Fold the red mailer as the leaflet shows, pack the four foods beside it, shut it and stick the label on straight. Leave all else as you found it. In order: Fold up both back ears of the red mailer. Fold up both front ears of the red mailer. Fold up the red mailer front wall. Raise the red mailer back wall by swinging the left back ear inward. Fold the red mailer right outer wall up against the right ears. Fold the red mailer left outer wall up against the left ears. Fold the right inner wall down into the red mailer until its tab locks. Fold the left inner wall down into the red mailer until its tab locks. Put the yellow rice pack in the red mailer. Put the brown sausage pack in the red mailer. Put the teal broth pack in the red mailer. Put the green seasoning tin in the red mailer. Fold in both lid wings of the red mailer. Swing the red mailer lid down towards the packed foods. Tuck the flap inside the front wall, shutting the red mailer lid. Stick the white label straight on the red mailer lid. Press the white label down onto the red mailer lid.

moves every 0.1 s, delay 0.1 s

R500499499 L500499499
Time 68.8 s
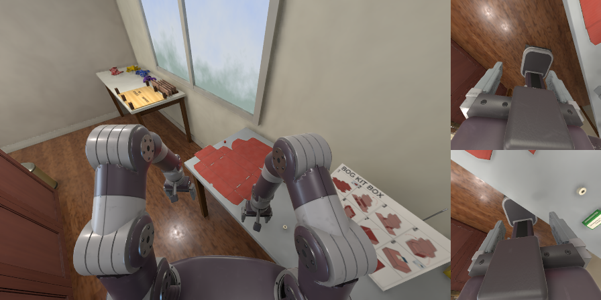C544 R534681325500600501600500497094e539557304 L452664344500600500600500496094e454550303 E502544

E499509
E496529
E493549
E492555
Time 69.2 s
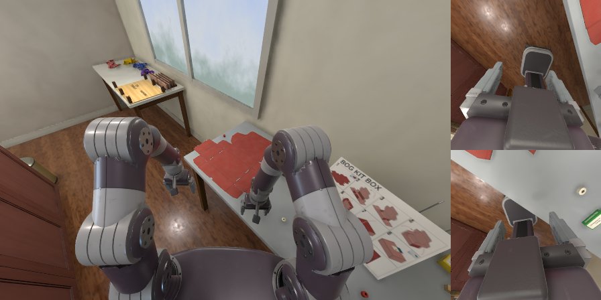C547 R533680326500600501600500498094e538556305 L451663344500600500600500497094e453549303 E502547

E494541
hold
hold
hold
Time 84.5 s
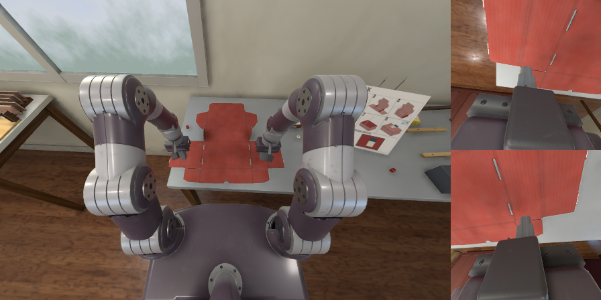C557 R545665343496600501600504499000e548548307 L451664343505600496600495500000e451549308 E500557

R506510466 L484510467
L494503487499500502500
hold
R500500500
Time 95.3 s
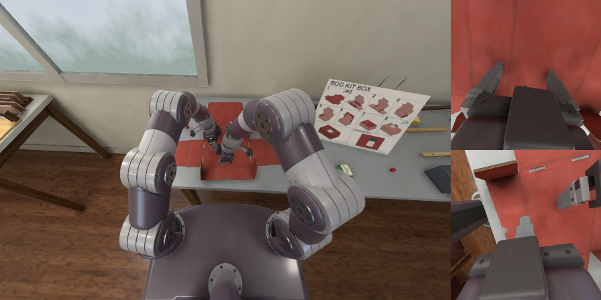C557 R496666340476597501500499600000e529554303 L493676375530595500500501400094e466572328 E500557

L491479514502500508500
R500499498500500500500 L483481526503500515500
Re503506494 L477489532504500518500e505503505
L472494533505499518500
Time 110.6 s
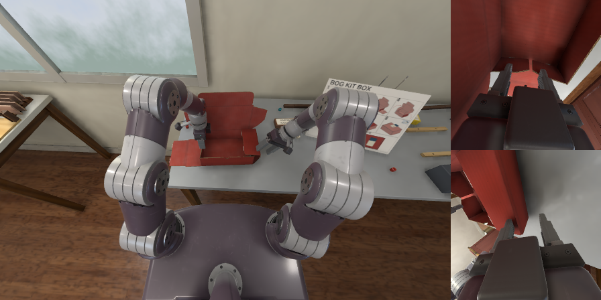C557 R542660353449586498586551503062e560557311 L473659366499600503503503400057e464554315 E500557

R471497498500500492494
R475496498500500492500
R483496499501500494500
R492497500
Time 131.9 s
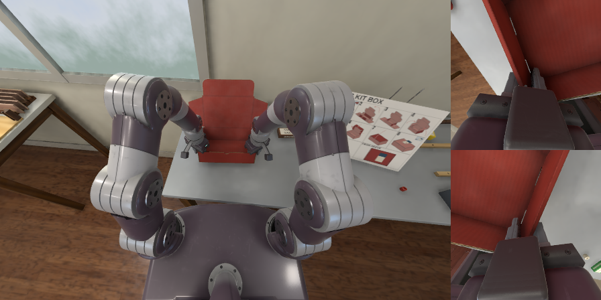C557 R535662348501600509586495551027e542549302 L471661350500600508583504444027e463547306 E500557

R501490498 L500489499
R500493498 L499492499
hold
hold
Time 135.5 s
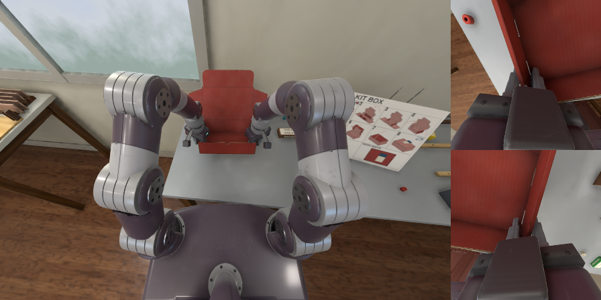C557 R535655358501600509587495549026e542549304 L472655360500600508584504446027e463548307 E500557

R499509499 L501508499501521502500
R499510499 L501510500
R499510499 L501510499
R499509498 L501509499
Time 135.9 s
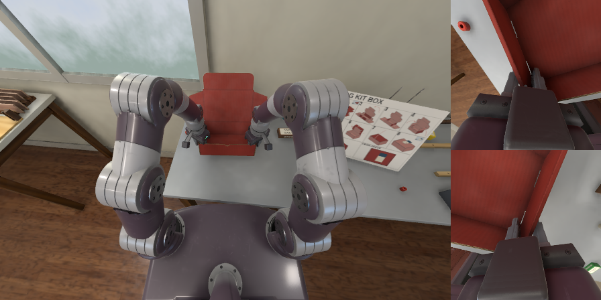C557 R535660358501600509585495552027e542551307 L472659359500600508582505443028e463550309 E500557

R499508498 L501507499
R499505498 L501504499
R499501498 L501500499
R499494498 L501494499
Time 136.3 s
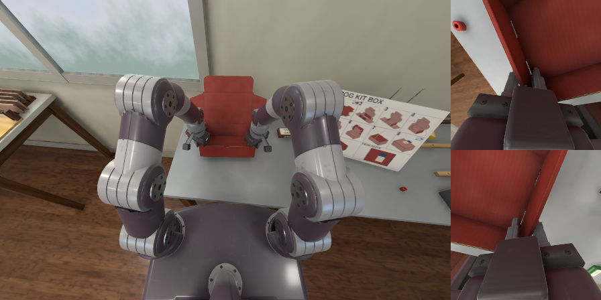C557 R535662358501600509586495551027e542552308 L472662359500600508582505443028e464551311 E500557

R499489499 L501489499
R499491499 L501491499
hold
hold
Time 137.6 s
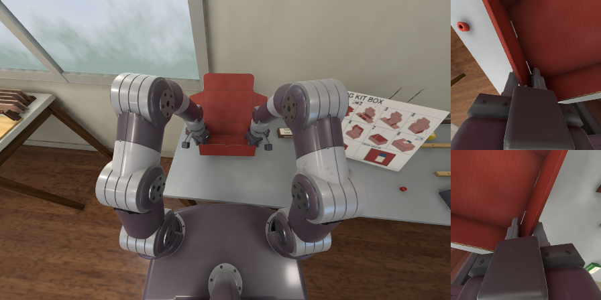C557 R535659358501600509586495551027e542550306 L472659360500600508582505443028e463550309 E500557

R498507494498509501500 L501506495498489499500
R498512491497518501500 L501511491497480499500
R498515487496520501500 L501515487496480499500
R498518482494519500500 L501518481494481500500
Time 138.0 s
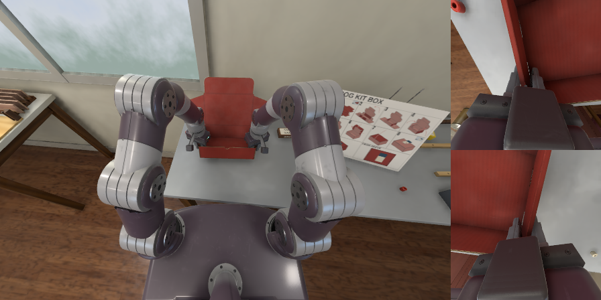C557 R535662355501600506594497533022e542552308 L472662358500600506592503462022e464551311 E500557

R498523475490518500500 L501523473490482500500
R497523468486515501500 L501523467486485500500
R497520464483512501500 L501520463483488500500
R497514462482508500500 L500515461481491501500
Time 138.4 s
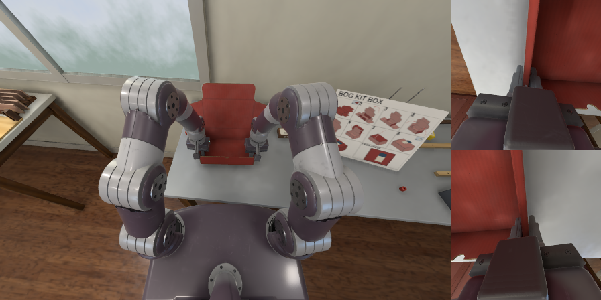C557 R535670346500600496600500502013e541555310 L472670348499600496600500492014e465554313 E500557

R497510461482505500500 L500510461481495501500
R497507465483502500500 L500507464482498501500
R498506472485500500500 L501507471485499500500
R498507481 L501507479
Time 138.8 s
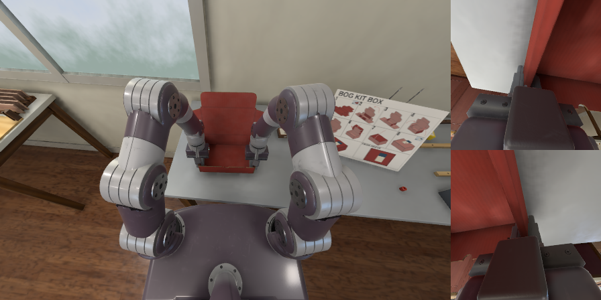C557 R535671335500598481600500498013e541555310 L471671338499598481600500497013e465555313 E500557

R498507487
L501507489
hold
R499506494496501500510
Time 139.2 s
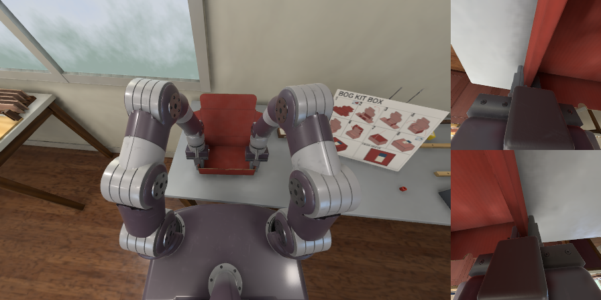C557 R535671333500597477600500498012e541556311 L471671335499597477600500497012e465555314 E500557

R499502498489501500503
R500497504483501500500
R501498508488501500500
R501506505495501500500
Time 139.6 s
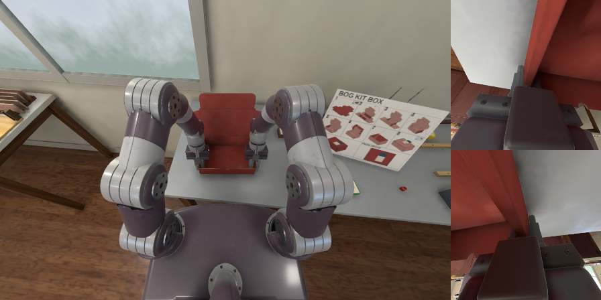C557 R535671334500592462600500498016e541561318 L472671335500597477600500499012e465555314 E500557

R501509502498501500500
R501509501498501500500 L500506494496502500510
R501507500 L499502499490502501503
L499497507484502501500
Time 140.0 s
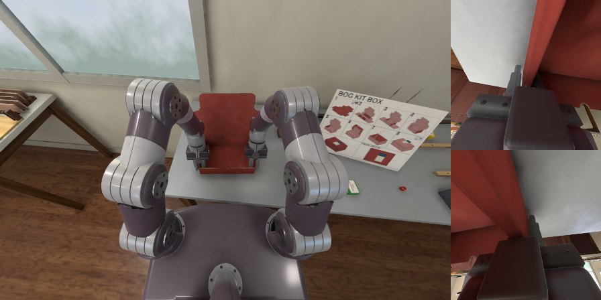C557 R535673335500592461600500498015e541563320 L472671335499596471600500498017e465557317 E500557

L498498508488501500500
R502504498 L498505504
R503504497 L498509500497500500500
R504505497 L497510500497499501500
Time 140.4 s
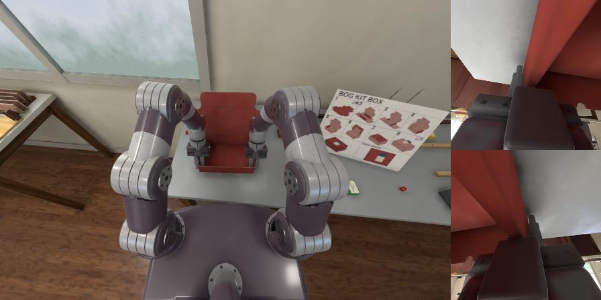C557 R535673335500592462600500498016e541563319 L471672337499592461600500496016e465562322 E500557

L497507499
hold
hold
hold
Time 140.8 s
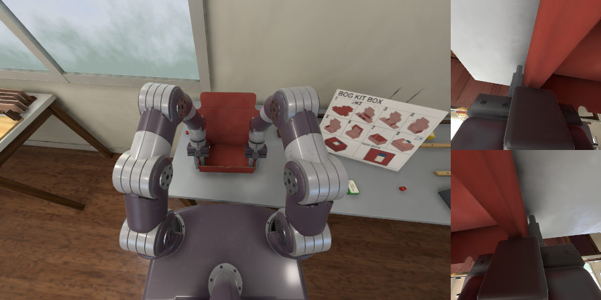C557 R535673335500592462600500499016e541563320 L471673337498592461600501496016e465563322 E500557

hold
hold
hold
R503509498495502500500 L497509500496498500500
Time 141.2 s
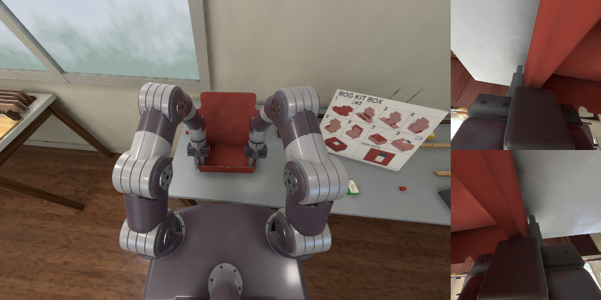C557 R535673335500592462600500499016e541563320 L471673337497592461600501495016e465563322 E500557

R503513498493502500500 L497513500495499500500
R503517498492502500500 L497517501494499500500
R503521498491502500500 L497521500493498500500
R504521498 L497520500
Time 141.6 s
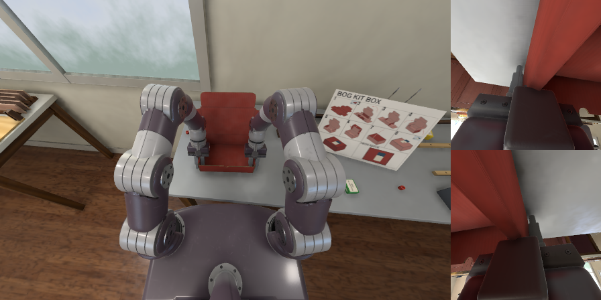C557 R535674338499592461600500498016e541565324 L471674340498592462600500495016e465564326 E500557

R504519498 L497518499
R500502506499500500500 L500502505498500500500
hold
hold
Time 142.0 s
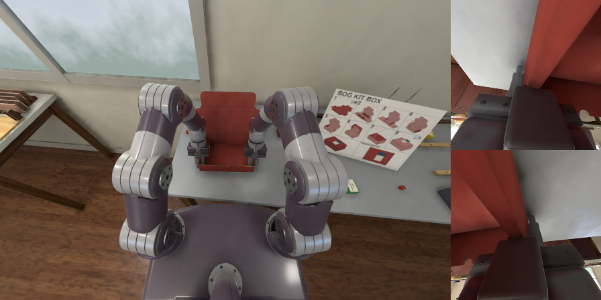C557 R534674339499594467600500499015e540563321 L471674340498595468600500494015e465563323 E500557

hold
hold
R500502499496502500511 L500502498496498500511
R500501499497504500500 L500501499497496500500
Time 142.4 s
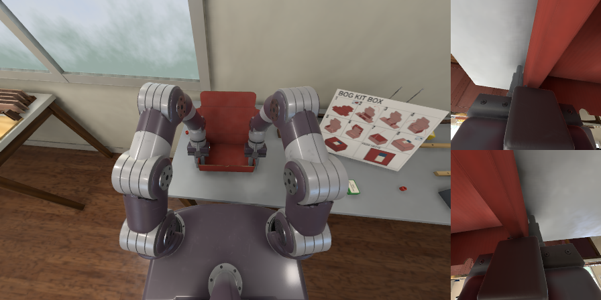C557 R534674337499594465600500499015e540563320 L471674339498594465600500495026e465562322 E500557

R501500499 L500500499
R501499499 L499498499
R501499499
hold
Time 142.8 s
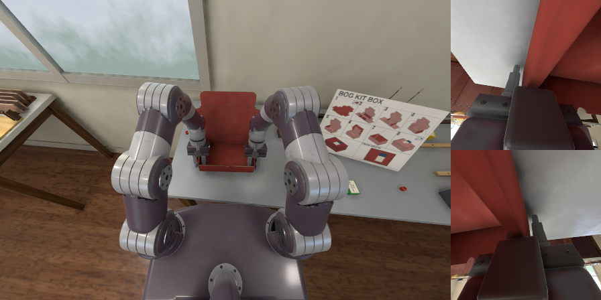C557 R535673337499593464600500497026e541563319 L471673339499593464600500497026e465562321 E500557

hold
R502499500499501498491 L501499498499499503491
R503498500500501496500 L501498496499499504500
R504498494 L499498492499499503500
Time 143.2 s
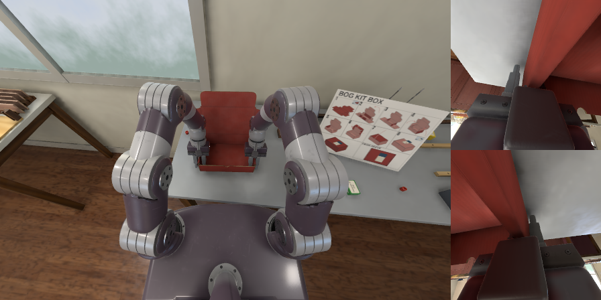C557 R535673337501593463600497497017e540563319 L471673338496593463600503497018e466562321 E500557

R503499487 L497498486
R501500480 L497499479
R500500475 L498500475
R501500478 L498500478500500500500
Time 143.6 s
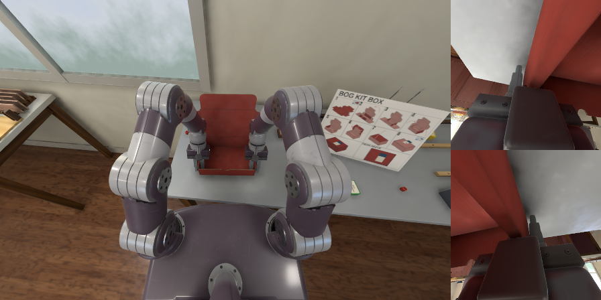C557 R535673330502593464600497497018e540560316 L471673331496593463600504498018e466559318 E500557

R501501484 L498501484
R501504490498501499500 L498504491498500500500
R501507495496501500500 L499507494496500500500
R501507496
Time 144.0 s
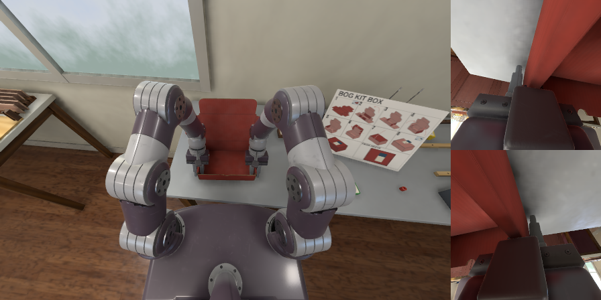C557 R535674326502593462600497496018e540560316 L471673328496592462600503498018e466559318 E500557

L498506496
hold
L498505496497500501500
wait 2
R501509495493500499500
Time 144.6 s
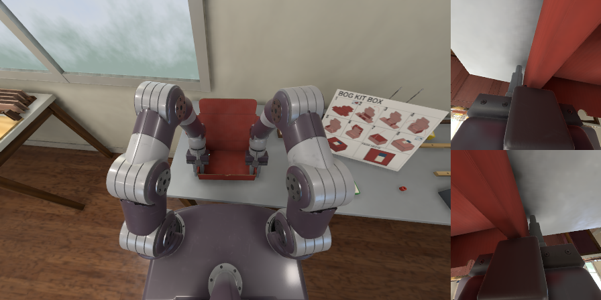C557 R535674327502593463600497497018e540560316 L470673328496593462600504498018e466559318 E500557

R501513494490500500500
R501517493487500500500
R501521491484500499500
R500501502500500500500 L500501502500500500500
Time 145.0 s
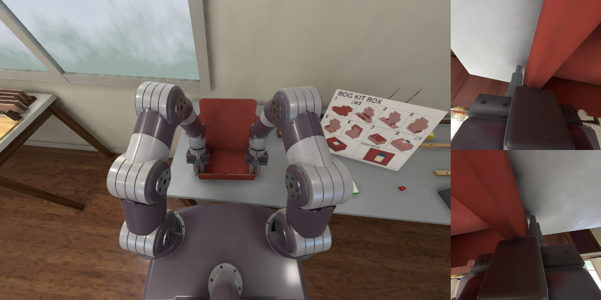C557 R535674327501592460600497497018e540562319 L471674329496593463600503498018e467560320 E500557

R501501503500500500500
hold
hold
R500501498
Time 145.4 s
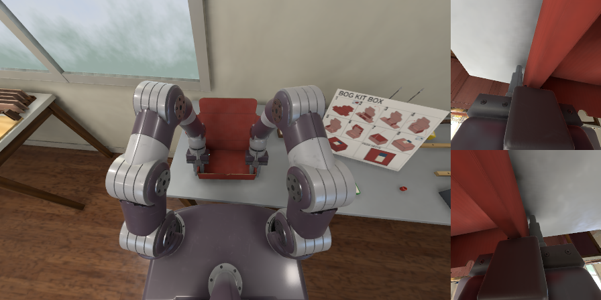C557 R535674327501593464600498497018e540559315 L471673329496593464600503497018e466559318 E500557

R500501499495500500493 L500500499498500500493
R499501500497500501500 L501500499499499499500
R500500500498499502500 L500500498500499497500
R500500500 L501499498
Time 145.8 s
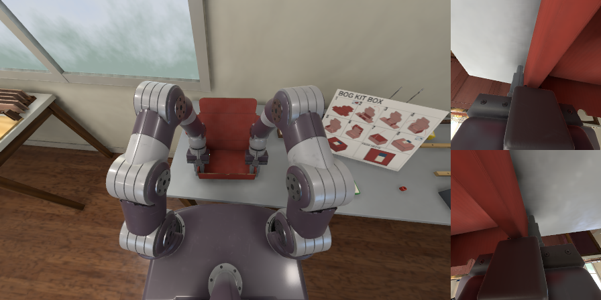C557 R535674327500593463600499497013e540560316 L471673329497593464600502498014e466559318 E500557

R499500500498500500497 L501500499500500499497
R499500499498500500497 L501500499500500500497
R499500499498500500497 L500500499500500500497
R499500499498500500497
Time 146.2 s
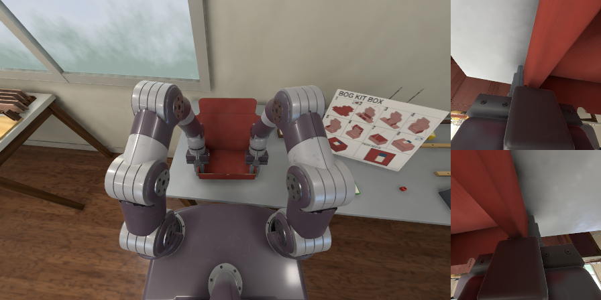C557 R535674327500593463600500498013e540560315 L471673328500593464600500498013e465559317 E500557

R499500499498500500497 L500500499
R499500499498500500497
R499500499498500500497
R499502499498500500497 L501501499
R499505498498500500497 L501503498499500501500
R498508497496500501506 L502505498497500501500
R496511495492501501500 L504505498
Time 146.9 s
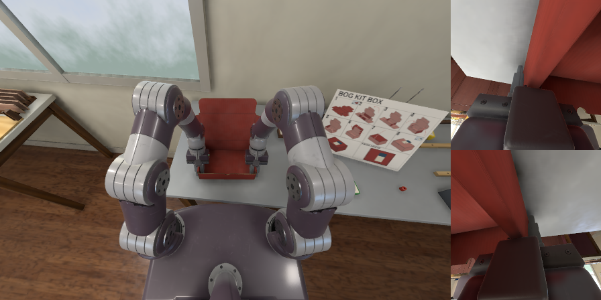C557 R535674328500593463600500498013e540560316 L472673329499593464600500499013e466559318 E500557

R495513494488501500500 L505505498
R495514493484501500500
R500501502500500500500 L500500502500500500500
R501501503501500500500
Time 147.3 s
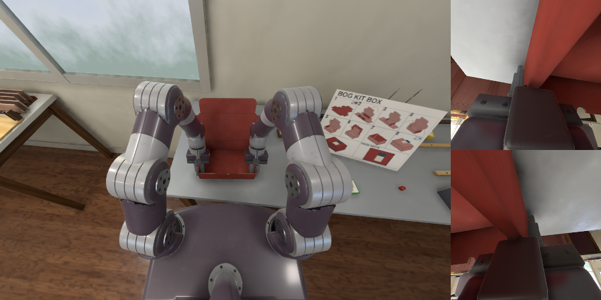C557 R535674328499592461600500499013e541561319 L472674330500593464600500499013e466560320 E500557

hold
hold
hold
R500501498498500500513
hold
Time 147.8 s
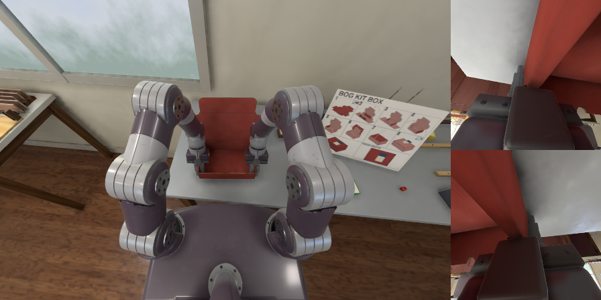C557 R535674328500593463600500499019e540560316 L472673329500593464600500499013e465559318 E500557

hold
hold
R500502498
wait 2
R500501498498501500474
R500499498
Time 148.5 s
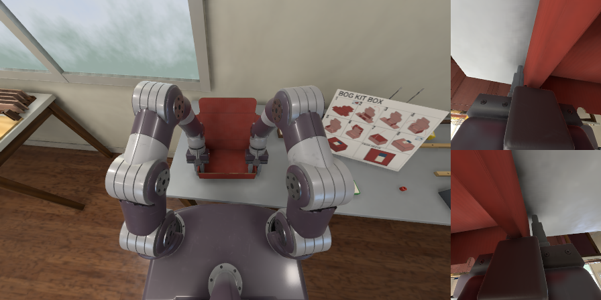C557 R535674328500593463600500499025e540560316 L472673329500593464600500499013e465559318 E500557

hold
hold
R500504498 L500499499
R500508498 L501497499500500500540
R500509498 L501494500503500500540
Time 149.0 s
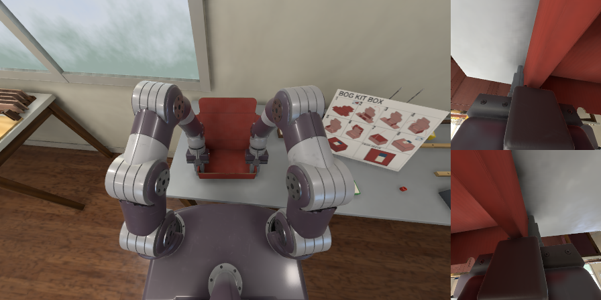C557 R535674328499593463600500499012e541560316 L472673329500593464600500499013e465559317 E500557

L501489503507500500540
L501479506511500500531
L501469509514500500500
L502464511513500500500
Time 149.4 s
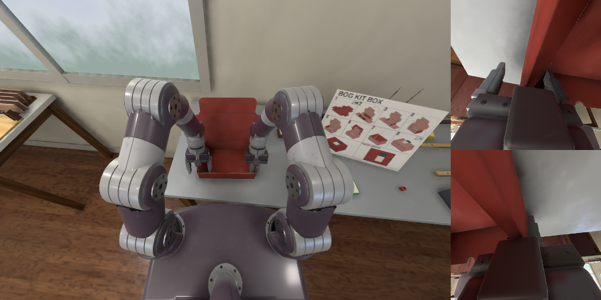C557 R535674329500593462600500499012e541561317 L472667331500597476600500499084e465550308 E500557

L504463512511500500500
L506465514509500500500
L507468514507500500500
L505479509504500500500
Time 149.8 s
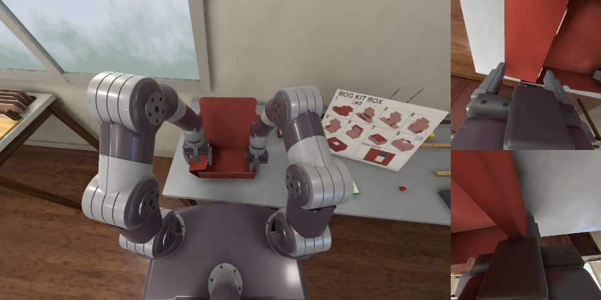C557 R535674329499592462600500499012e541561317 L474651336500600492600500499084e463541296 E500557

L503493504
L501500501
hold
hold
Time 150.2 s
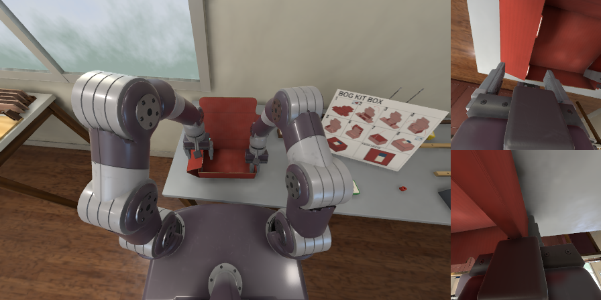C557 R535674329499592462600500499013e541561317 L475648337500600494600500499084e463540295 E500557

R500509497
L500500501
hold
L500500501
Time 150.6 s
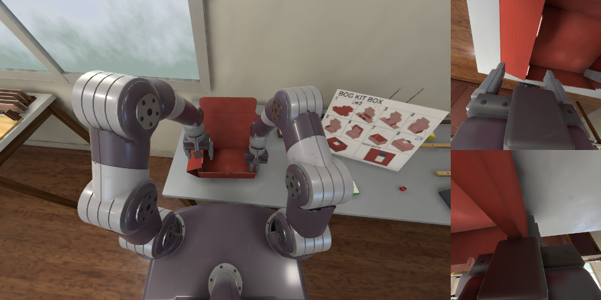C557 R535674329499592462600500499013e541561317 L475648337500600494600500499084e463540295 E500557

hold
hold
hold
R500509496499500500509 L504500501500508500488
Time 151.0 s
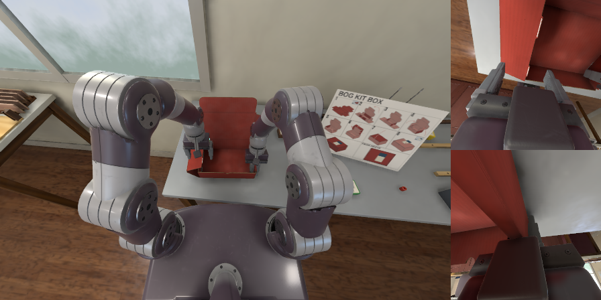C557 R535674329499592462600500499013e541561317 L474648338500600494600500499084e463540295 E500557

L507500503501519500500
L511500506502530499500
R500508495498500500500 L514500507502538498500
L515500508502541498500
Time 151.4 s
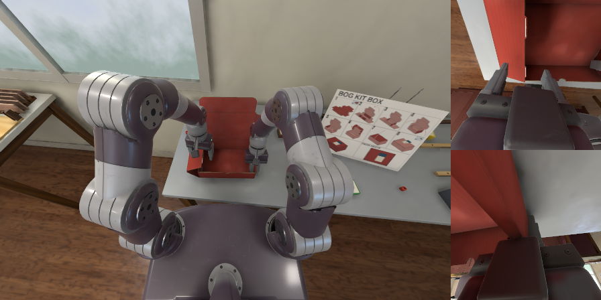C557 R535674329499593463600500499013e541561317 L478648339499600496594499467072e465541296 E500557

L514501508502542499500
L512503507502542499500
L509506507501542498500
L504511507500542499500
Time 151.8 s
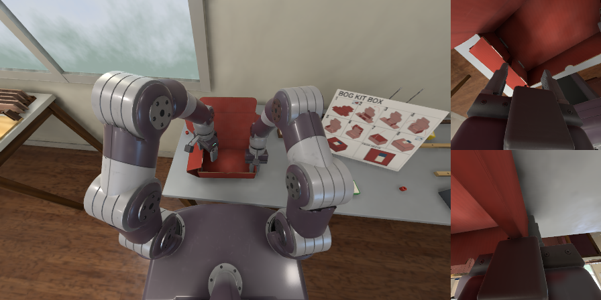C557 R535674329499593463600500499013e540561316 L483649342499600499564500423072e467542297 E500557

L498514507500541499500
L491514505500535499500
L485512504501527499500
L479507502501515500500
